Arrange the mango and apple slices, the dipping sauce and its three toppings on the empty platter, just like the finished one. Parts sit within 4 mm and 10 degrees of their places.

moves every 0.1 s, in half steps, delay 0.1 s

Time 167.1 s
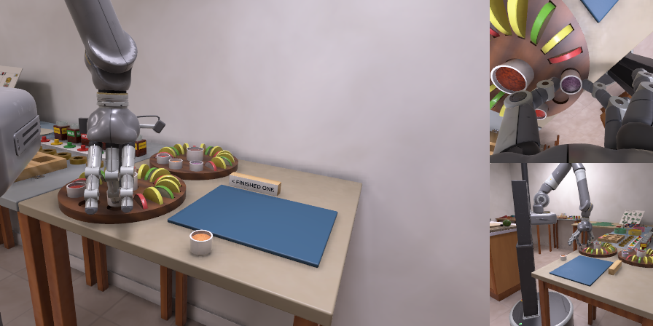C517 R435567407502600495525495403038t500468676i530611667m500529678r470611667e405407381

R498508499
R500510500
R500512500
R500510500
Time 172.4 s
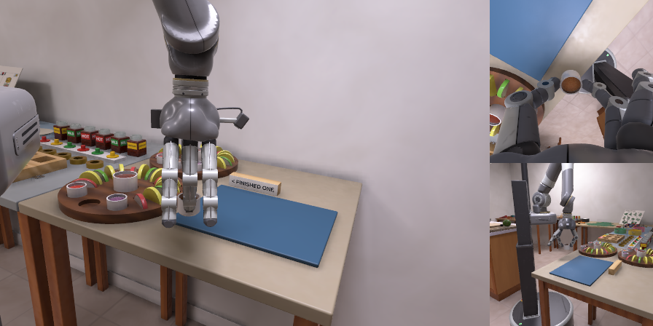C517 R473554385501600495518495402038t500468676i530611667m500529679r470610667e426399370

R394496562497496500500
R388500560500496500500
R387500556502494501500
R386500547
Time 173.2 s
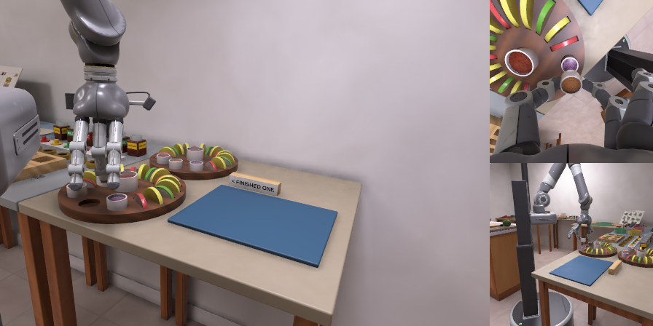C517 R425555407501600495524495403038t500468676i530611667m500529679r470610667e396401369

R454544514
R482548506
R497542503
R503524500
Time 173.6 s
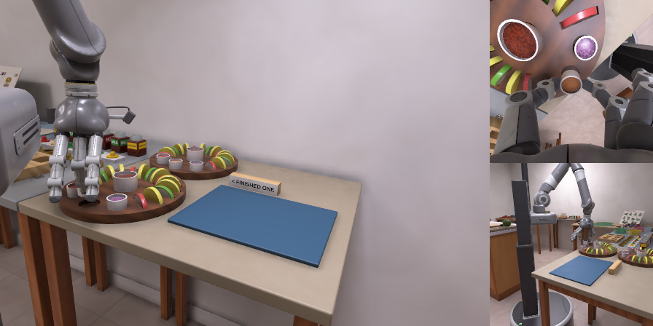C517 R418565409501600495524495403038t500468676i530611667m500529679r470610667e393407377

R501508498500498500500
hold
hold
hold
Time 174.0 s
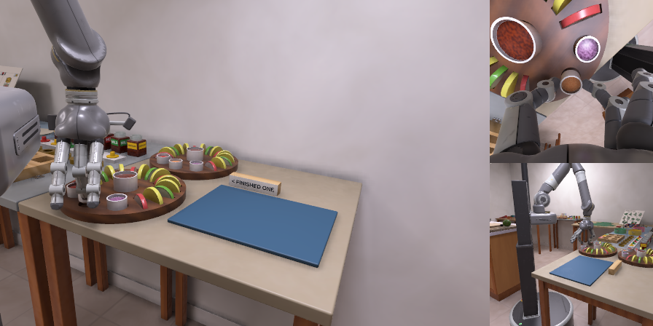C517 R418566409501600495525494403038t500468676i530611667m500529679r470610667e393408378

R501502498
R501506496
R500510497
R500510500
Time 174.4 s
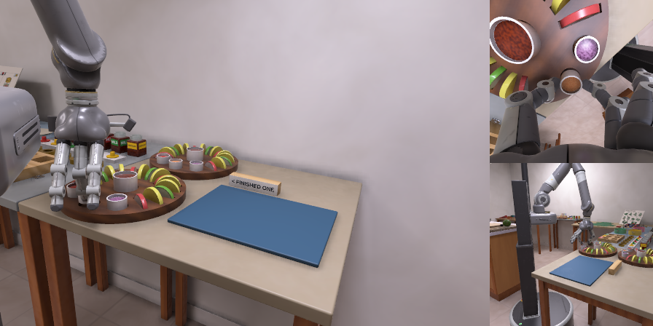C517 R418567408501600495525494403038t500468676i530611667m500529679r470610667e394408379

R502510501
R500510500
R500508500
R500506500t500503499m500495499
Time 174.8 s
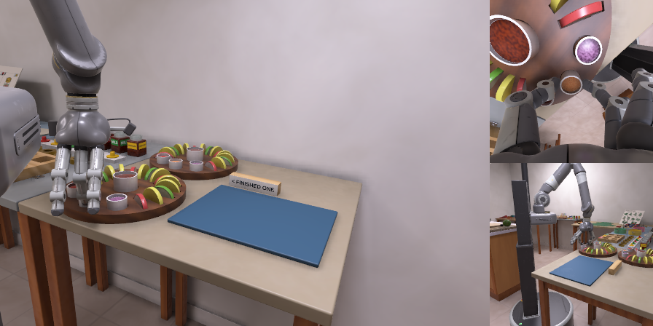C517 R419569408501600495525494403038t500468676i530611667m500529679r470610667e394410381

Rt500501500m500498500
Rt500499500m500501500
Rt500498500m500502500
Rt500496500m500503500
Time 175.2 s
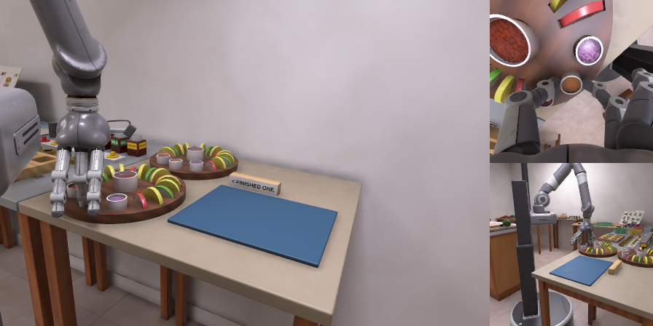C517 R419570408501600495525494403040t500467676i530611667m500531679r470610667e394410381

Rt500495500m500504500
Rt500497500i500506495m500504500r500507496
Ri500510493m500503499r500509494
Ri500511492r500510493
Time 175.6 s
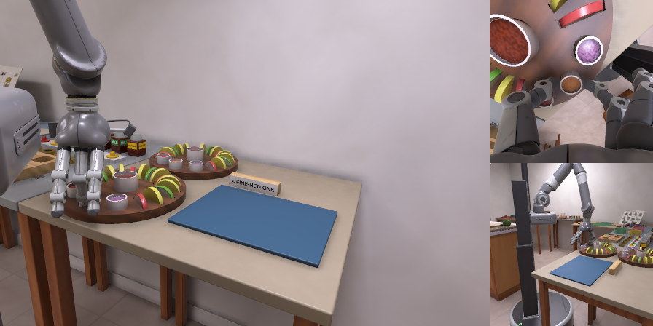C517 R419570408501600495525495403048t500463676i530616664m500534679r470616664e394410381

Ri500508494r500508494
R500496500i500504497r500506495
R500478500
R501456498t500496500i500501499m500504500
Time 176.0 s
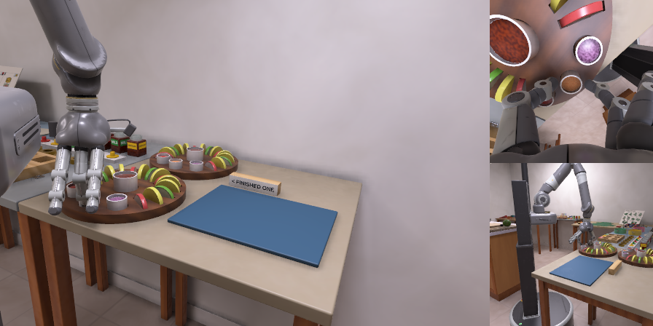C517 R419568409501600495525495403049t500463676i530624658m500535678r470623658e394409379

R501436498t500488500i500501499m500512500r500501499e500460442
R502420501503500500500t500483500m500517500
R507404511
R513394522503500500500
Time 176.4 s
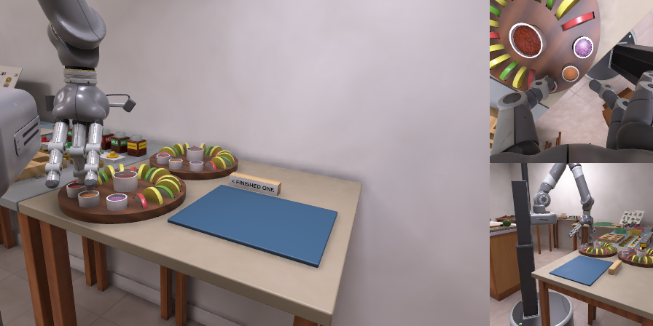C517 R419550409501600497525496403076t500450676i530623659m500549678r470624657e395398363

R529402543504500501500
R542422559504500501500m500501500
R542454562
R532480551502500501500
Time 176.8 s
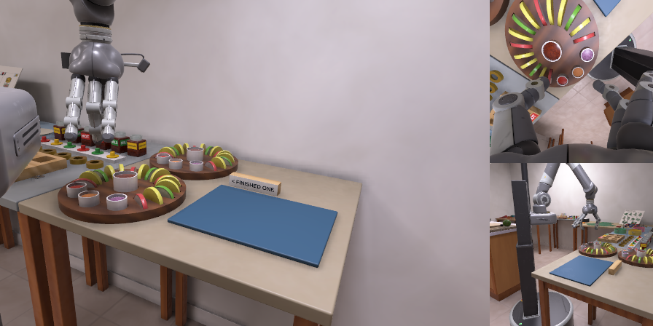C517 R427533420500600499525499403083t500446676i530623659m500552678r470624657e399394356

R518496528
hold
hold
hold
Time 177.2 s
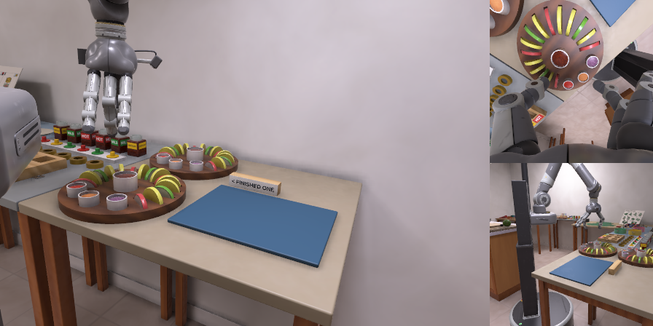C517 R429533423499600500525500403083t500446676i530623659m500552678r470624657e400395359

hold
hold
hold
hold
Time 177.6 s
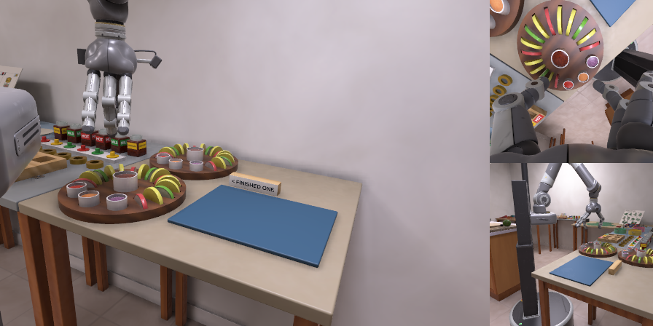C517 R429533423499600500525500403083t500446676i530623659m500552678r470624657e400395359

hold
hold
hold
hold
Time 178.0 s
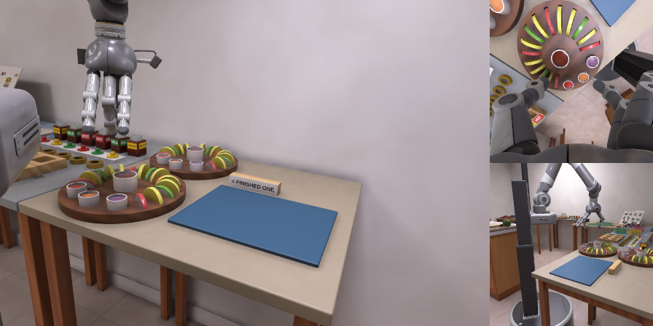C517 R429533423499600500525500403083t500446676i530623659m500552678r470624657e400395359

done
